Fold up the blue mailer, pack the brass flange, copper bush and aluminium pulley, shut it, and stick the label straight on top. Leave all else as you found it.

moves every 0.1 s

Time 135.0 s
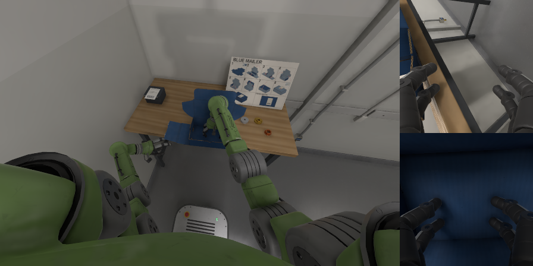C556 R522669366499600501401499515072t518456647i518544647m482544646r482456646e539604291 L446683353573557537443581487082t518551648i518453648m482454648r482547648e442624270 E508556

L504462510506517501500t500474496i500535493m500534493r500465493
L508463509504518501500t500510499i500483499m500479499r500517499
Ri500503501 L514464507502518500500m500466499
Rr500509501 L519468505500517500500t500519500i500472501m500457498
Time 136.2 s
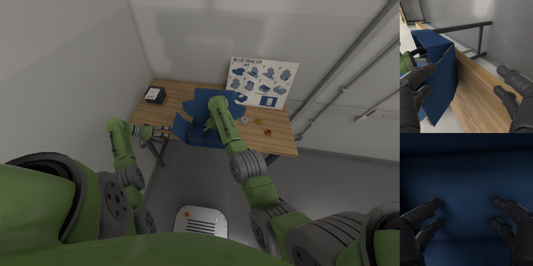C556 R523669366500600501401499515072t518456647i518544646m482544646r482456646e540604291 L454660356582556513442581512090t518553647i518447647m482437645r482553647e439613283 E508556

Rr500510501 L529475519492509505500t500492500i500511500m500516501r500489500
L532478518493508504500i500511500m500513501r500489500
L536482516494506504500t500496500i500505500m500506500r500495500
L540485515495503504500t500496500i500503500m500505500r500496500
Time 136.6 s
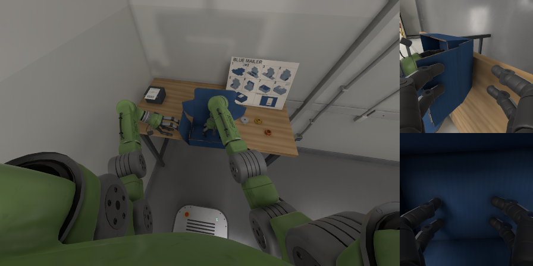C556 R522669366500600501401499515072t518456647i518544646m482544646r482456646e539604291 L468650363578563496438578511069t518544647i518460647m482458647r482541647e441606293 E508556

L542489512496501505500t500505500i500502500m500502500
L540492509497501505500t500496499i500513498m500514498r500485498
L535499505498501505500t500485498i500525495m500526495r500473495
L528507502499500507500t500480498i500528493m500528494r500471493
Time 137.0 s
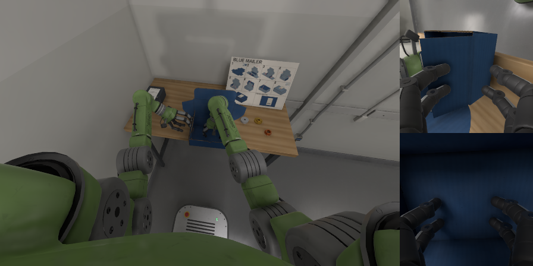C556 R522669366500600501401499515072t518456647i518544646m482544646r482456646e539604291 L482646366573567491433574509059t518542646i518468646m482467645r482533646e448604296 E508556

L522515500501500512500t500476495i500526492m500527492r500473491
L516518499502500515500t500504502i500479505m500480505r500517504
L510515499501500511500i500467508m500468508
L505509500500500505500t500513503i500460507m500461507r500529507
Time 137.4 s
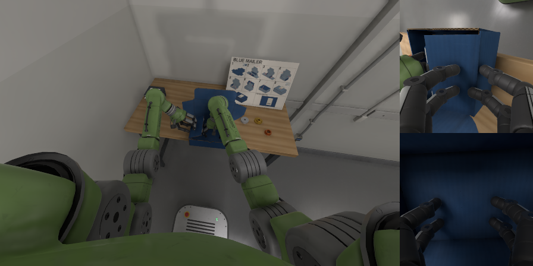C556 R523669367500600501401499515072t518456647i518544646m482544646r482456646e539604291 L490651366561579493421561510041t518530646i518474646m482473646r482511640e453605295 E508556

Rr500511501 Li500476501m500487501r500532507
Li500499499m500501499r500536507
Lt500503500m500504500r500543507
L500506500498500504500i500508500m500503500r500547506
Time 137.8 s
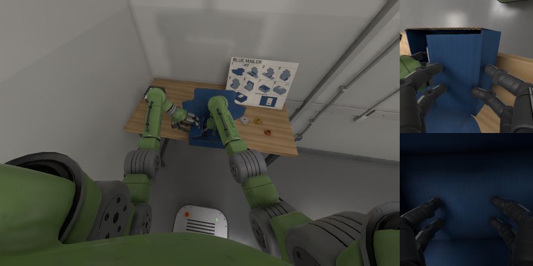C556 R522669367500600502401499515073t518456647i518545646m482544646r482456646e539604292 L490650367559580494421560511061t518535647i518458647m482461647r482516640e453605295 E508556

L500503500499500507500m500501500r500550504
Ri500502501r500510501 L499502500499500509500r500552502
L499504500498500508500i500501500r500549500
Ri500501501 L500507500498500505500r500544498
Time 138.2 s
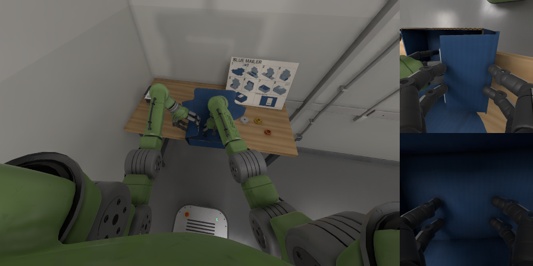C556 R522669367500600502401499515073t518456647i518545646m482544646r482456647e539604292 L490647367550587496414550512065t518542647i518462647m482462647r482538645e455603294 E508556

Ri500501502 L501509500t500497500i500501500m500502500r500520501
Rr500509501 Lt500486498i500512498m500513498r500487500
Lt500473496i500528493m500528493r500466495
Rr500510501 Lt500464491i500541485m500539485r500453486
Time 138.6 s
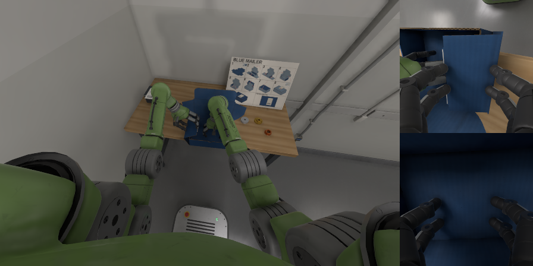C556 R523669367500600501401500515072t518456647i518544647m482544646r482455647e539604291 L490647366548588495413548512062t518541646i518464647m482466646r482538645e456603294 E508556

Lt500472494i500536488m500534488r500461489
Lt500479496i500528492m500526492r500471493
Lt500485498i500522495m500519495r500478496
R500515498 Lt500490499i500514497m500512497r500485499
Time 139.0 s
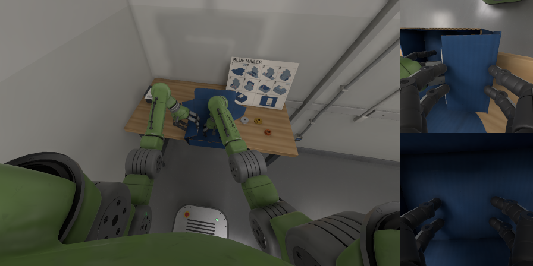C556 R522669367500600501401499515072t518456647i518544647m482544646r482456647e539604291 L490647366548588495413548512062t518540646i518462647m482465647r482537645e456603294 E508556

R500508498499500500500i500502501 Lt500493499i500511498m500509498r500489499
R502500499500500500500 Lt500495500i500509499m500507499r500492500
R512499499500498500500 Lt500497500i500508499m500506499r500495500
R521499500499497500500r500506500 Lt500499500i500507499m500505499r500497501
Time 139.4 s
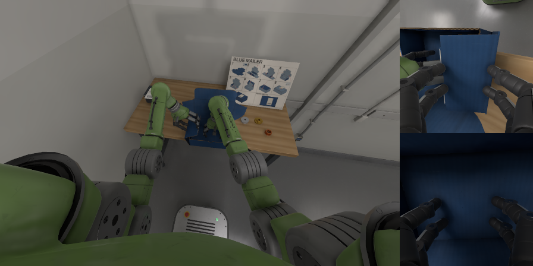C556 R523669365500600501401500515073t518456647i518546648m482544646r482462648e540604289 L490647366548588495413548511062t518538646i518460647m482463647r482535645e456603293 E508556

R518502499i500499499r500497499 Li500505499m500503499r500498501
R508505498i500498499r500494499 Lt500498500i500508499m500506499r500496501
R502511498r500491499 L501503497t500490499i500518497m500515497r500485498
R501515498r500490500 L502504497499500498500t500481496i500530493m500528493r500472493
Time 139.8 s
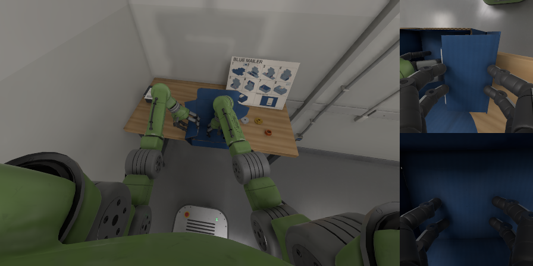C556 R528669366499600501401499512074t518456647i518546646m482544646r482464646e542604289 L490648366548587495413549511058t518537646i518462646m482465646r482537646e455603293 E508556

R502516498i500497500r500489500 Lt500472492i500543485m500540485r500457485
Rr500489500 L503504500499500498500i500534486m500531487
Rr500489501 L503503502t500496499i500510496m500507498r500493498
Ri500497501r500490501 L503502502500500498500t500505503i500496504m500499503r500501503
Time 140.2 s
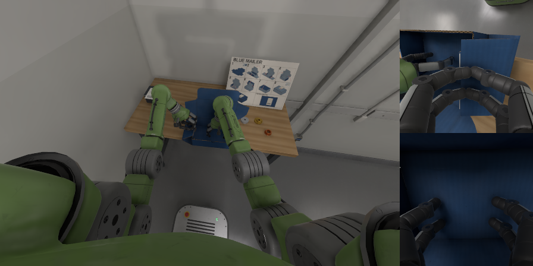C556 R528670367499600501401499512074t519455646i518545646m482543646r482458645e542604291 L491649366550586494414551510000t518512639i518499635m482494638r482506638e456604294 E508556

Rm500501501 L503502501t500507504i500490506m500495504r500505504
Rt500502500 L503502500500500499500t500508505i500485508m500489506r500512506
Rr500491501 L504503500499500499500t500509504i500482507m500484506r500516506
Rt500503501i500497502m500502501r500491502 L504502501t500531505i500488505m500489505r500512505
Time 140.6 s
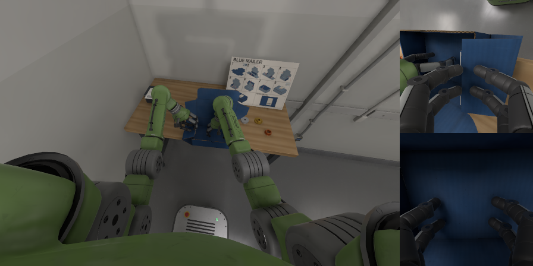C556 R528669367499600501401499512074t519455646i518545646m482543646r482457646e542605291 L492649365552585493415552510019t518519645i518484644m482483644r482516644e456604294 E508556

L504502501500500499500t500534502m500494502
R503516497i500496502 L504502501500500498500t500522501i500498501
Rt499503500r500490501 Lt500502499
Lt500489499
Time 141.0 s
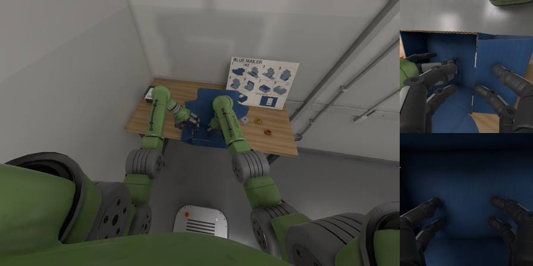C556 R528669367500600501401499512073t519455647i518544646m482544647r482457646e542604291 L493649365553584493416554510053t518546647i518478646m482478647r482522647e456604294 E508556

Rr500490501 Lt500488500
Rt500503500m500502500r500490501 Lt500488500
Lt500488500
Lt500488500
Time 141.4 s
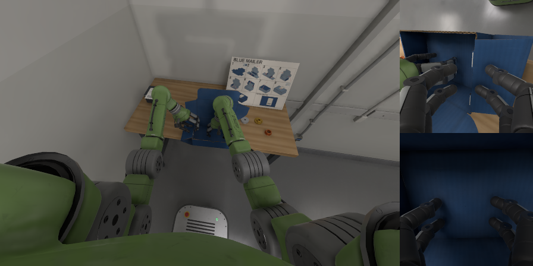C556 R528669367499600501401499512071t518456647i518544647m482544647r482456646e542604291 L493649365553584493416554510042t518535647i518478647m482478647r482522647e456604294 E508556

Lt500495500i500501500m500501500r500499500
Rm500499500r500490501 Lt500489497i500518494m500518494r500482494
Lt500479492i500531485m500532485r500468485
Lt500478491i500531484m500531484r500469484
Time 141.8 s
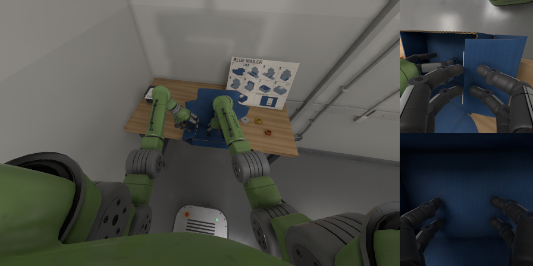C556 R528669367499600501401499512071t518457647i518544647m482545647r482456646e542604291 L493650365553584493416554510009t518518643i518493641m482493641r482507641e456604294 E508556

Rt501501500 Lt500505503i500484505m500484505r500516505
Lt500511506i500476510
Lm500483506
Ri500498501 Lt500507503m500492502
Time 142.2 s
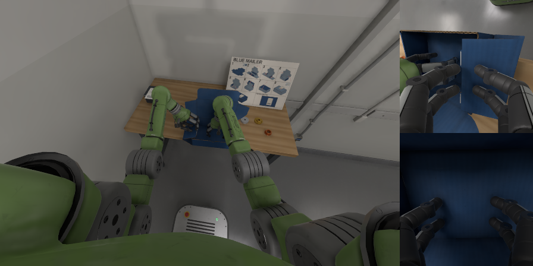C556 R528669367499600502401499512070t519457647i518544647m482544647r482456646e542604291 L493649365554584493417554510023t518519645i518480646m482480646r482520646e456604294 E508556

Lt500506502
Lt500506502r500503501
R504516497499501501500t500500499 L501503501500500499500t500501501i500502500m500503500r500499501
R505515497499501505500 L499503502500499495500t500497499i500508498m500507498r500494498
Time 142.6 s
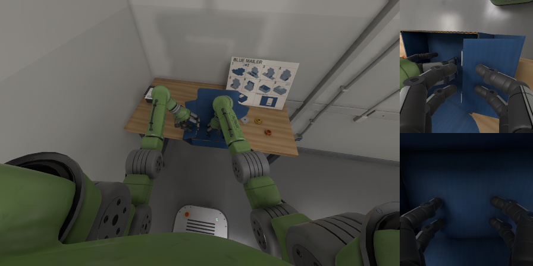C556 R528669367499600502401499512070t519457647i518544647m482544647r482456646e542605291 L493649365554584493417555510026t518520646i518478647m482478646r482521646e456604294 E508556

R506514497499500509500t500499500 L497504502499498492500t500488496i500519493m500518494r500482494
R506513497499500511500i500499500r500489502 L497504502499498492500t500479491i500532485m500531485r500469485
R505512497499500513500t499498501i500501499 L498503502499499494500t500480491i500528486m500528486r500472486
R505513497499500514500t499497501i500502499r500488502 L498503501500500496500t500484492i500522488m500523487r500477487
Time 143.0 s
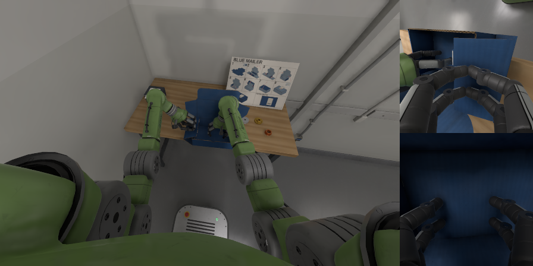C556 R529668367488599503402488513068t519458646i518542647m482544647r482457646e546605289 L492650366563577494423563507000t518507641i518496640m482494641r482505641e453605293 E508556

R505513497499499514500 L499504501t500487494i500518491m500519490r500481490
R505513497499499514500t499496501r500487502 L499504501t500507505i500491506m500492506r500508506
R504514497500499513500r500486502 L499503502500500503500t500505505i500494506m500494506r500505506
R502515497499500510500t499494501 L500503502500500510500t500503504i500496505m500496505
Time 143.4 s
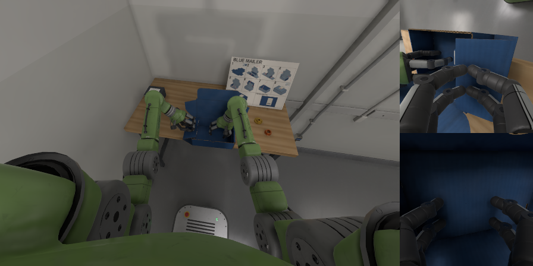C556 R530667367476597504404475512068t519459646i518544647m482544647r482458646e549606287 L490651366564577494424564508000t518508644i518494643m482492644r482507644e453606294 E508556

Rr500485501 L502502502501500516500t500499502i500501502m500502502r500498502
Rt499493501r500484501 L504502501501500517500t500498501i500504500m500505500r500496500
L504502501501500516500t500497501i500505500m500506499r500496500
Rt499492501r500483501 L503502501501500515500t500495498i500511495m500511495r500490496
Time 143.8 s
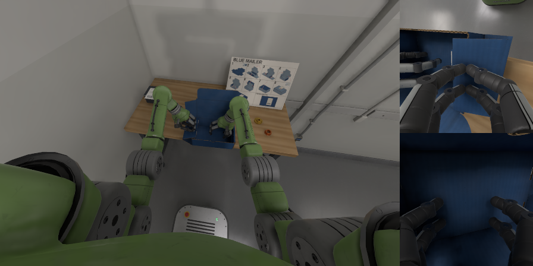C556 R530666367472596505405472512069t519459646i518544647m482544647r482458647e550606288 L490651366545589495411545509000t518506646i518492647m482492647r482506647e457604293 E508556

Rr500483500 L503502501501500515500t500493496i500515492m500515492r500486493
Rt499492500r500483500 L503503501501500516500t500496498i500510495m500509496r500492496
R501518497t499492500r500483500 L504502502502500517500t500502500i500501499m500501499r500500499
Rt499491500r500483500 L504502502502500517500t500504501i500496501m500496501r500505501
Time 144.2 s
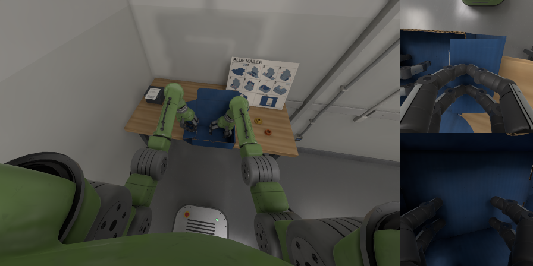C556 R530666367472596505405472512070t519458646i518544647m482544647r482457647e550606288 L490651366523597498403524510000t518506646i518494646m482494646r482506646e461603294 E508556

Rr500483500 L503502502501500515500t500505501i500495501m500495501r500505501
Rr500482500 L501503502t500505500i500493501m500494500r500506500
Rt498491501 L499503502500500501500i500493501m500494501r500504500
L498504502t500505500i500489501m500491501r500505500
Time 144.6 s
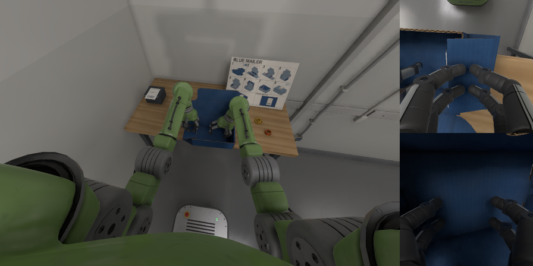C556 R530666367472596505405472512070t519457646i518544647m482544647r482457647e550606288 L490651366511599499401511510006t518512646i518490646m482490646r482512647e464602294 E508556

Rt498490501 L498504502500500498500t500503500i500490501m500492501
L498504502499500497500t500505500i500487501m500489501r500505500
Rr500482500 L499504502499500497500m500490501r500504500
Rr500482499 L499504502499500497500t500505500i500487502m500488501r500506500
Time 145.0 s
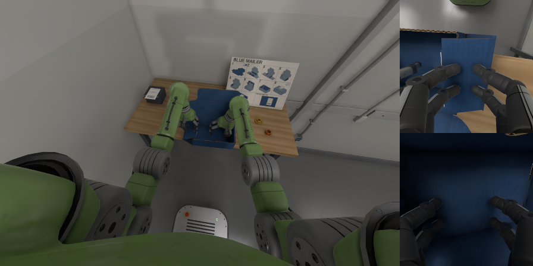C556 R530666367472596505405472512071t519457647i518544647m482544647r482456647e550606288 L488652366515599499402515510020t518517646i518482645m482482646r482517647e463602294 E508556

R502518497499499504500 L500504502499500497500t500504500i500488502m500489501
Rt498490500 L500504502500500497500t500505500i500487502m500488501r500506500
L500504501500500498500t500504500i500487501m500489501r500505500
L500504501499500498500t500505500i500487501m500489501r500505500
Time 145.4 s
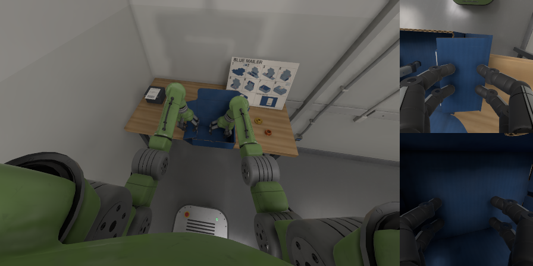C556 R530666367472596505405472512072t519456646i518544647m482544647r482456646e550606288 L487652366518598499402519510033t518523646i518474646m482473646r482523647e462603293 E508556

L500505502499500497500t500505500i500487501m500490501r500505500
L500505502499500497500t500505500i500488501m500491501r500505500
L500505501499500497500t500505500i500488501m500491500r500505500
L500505501500500497500t500504500i500489501m500491500r500505500
